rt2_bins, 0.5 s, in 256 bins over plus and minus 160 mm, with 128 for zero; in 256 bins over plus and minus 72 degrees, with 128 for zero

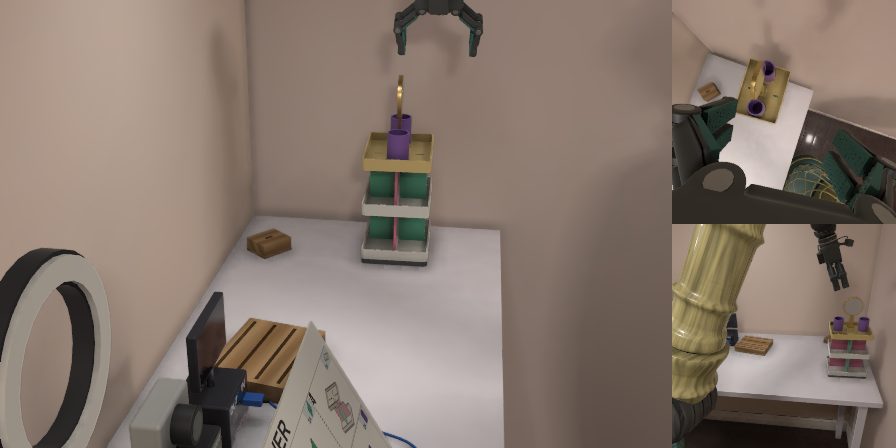R 673 -461 430, 8 -33 -94, -97 -25 0, 112. Base. Camera 280 1058 765, 33 -86 -40, -93 -36 0

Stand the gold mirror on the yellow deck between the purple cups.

1 128 128 128 128 128 128 0 128 128 128
